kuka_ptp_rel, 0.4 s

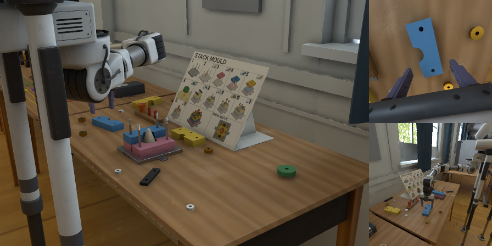R joints -29 93 -100 71 -84 81 -1, 513 562 73, 0 0 -100, -98 -18 0, 77. Torso joints 657. Base. Camera -112 -931 564, 53 78 -33, 82 -57 -2

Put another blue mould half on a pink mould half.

PTP_REL {A1 -1.31, A2 -0.55, A3 -0.22, A4 -1.88, A5 -0.20, A6 -0.10, A7 -1.55}
